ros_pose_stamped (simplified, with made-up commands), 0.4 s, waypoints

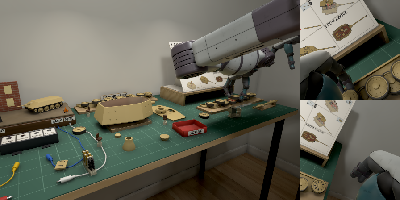R 629 -294 220, 0 0 -100, 100 0 0, 119, tips 21 -14 152, 30 130 154, 6 130 155. L 662 -45 57, 0 0 -100, -98 -19 0, 41, tips 22 -27 153, 31 -88 154, 5 -88 154. Camera -134 773 331, 89 -35 -28, -36 -93 1
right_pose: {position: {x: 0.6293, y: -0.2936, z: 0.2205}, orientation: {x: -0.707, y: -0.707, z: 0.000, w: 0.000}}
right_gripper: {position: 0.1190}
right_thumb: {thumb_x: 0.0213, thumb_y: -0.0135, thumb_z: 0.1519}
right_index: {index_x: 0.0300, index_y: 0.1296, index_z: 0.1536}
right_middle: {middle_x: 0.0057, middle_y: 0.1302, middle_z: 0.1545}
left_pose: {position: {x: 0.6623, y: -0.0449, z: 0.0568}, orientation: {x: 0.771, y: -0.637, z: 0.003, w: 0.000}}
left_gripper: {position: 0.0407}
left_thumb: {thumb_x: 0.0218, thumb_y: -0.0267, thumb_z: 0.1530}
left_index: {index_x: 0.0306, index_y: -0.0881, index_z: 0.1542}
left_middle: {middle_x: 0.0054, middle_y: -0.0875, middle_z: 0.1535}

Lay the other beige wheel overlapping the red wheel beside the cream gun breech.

right_pose: {position: {x: 0.6284, y: -0.2933, z: 0.2208}, orientation: {x: -0.707, y: -0.707, z: 0.000, w: 0.000}}
left_pose: {position: {x: 0.6559, y: -0.0425, z: 0.0833}, orientation: {x: 0.771, y: -0.637, z: 0.003, w: 0.000}}
left_gripper: {position: 0.0257}
left_thumb: {thumb_x: 0.0240, thumb_y: -0.0557, thumb_z: 0.1450}
left_index: {index_x: 0.0298, index_y: -0.0688, index_z: 0.1493}
left_middle: {middle_x: 0.0056, middle_y: -0.0788, middle_z: 0.1508}
